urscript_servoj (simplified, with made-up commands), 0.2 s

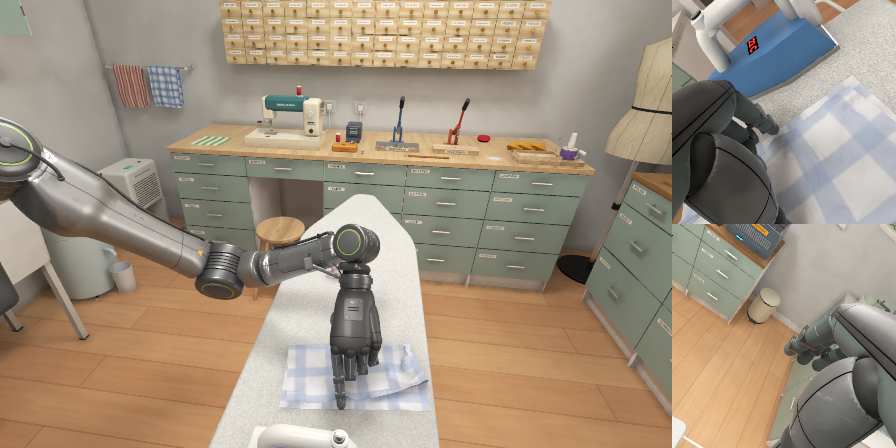R joints 121 7 36 13 -115 27, 709 44 1567, 0 0 -100, 100 0 0, 114, tips 18 -13 147, 25 124 148, 5 125 149, -15 125 145, -33 123 122. L joints 34 26 84 66 -104 -64, 644 279 897, 0 -2 -100, -8 100 -2, 83, tips 18 13 147, 18 -124 148, 8 -52 88, -12 -48 79, -25 -47 71. Torso joints 772. Camera 686 -169 1469, -11 87 -48, 99 14 1
right: servoj([2.1099, 0.1155, 0.6251, 0.2323, -2.0123, 0.4717])
right: rq_move(0)
right: set_thumb([0.018, -0.013, 0.147])
right: set_index([0.025, 0.124, 0.148])
right: set_middle([0.005, 0.125, 0.149])
right: set_ring([-0.015, 0.125, 0.145])
right: set_little([-0.033, 0.123, 0.122])
left: servoj([0.5905, 0.4468, 1.4646, 1.1469, -1.8071, -1.1146])
left: rq_move(70)
left: set_thumb([0.018, 0.013, 0.147])
left: set_index([0.018, -0.124, 0.148])
left: set_middle([0.008, -0.052, 0.088])
left: set_ring([-0.012, -0.048, 0.079])
left: set_little([-0.025, -0.047, 0.071])
set_torso([0.772])

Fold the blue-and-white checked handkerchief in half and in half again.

left: servoj([0.5950, 0.4385, 1.4595, 1.1424, -1.8120, -1.1203])
left: set_index([0.018, -0.123, 0.148])
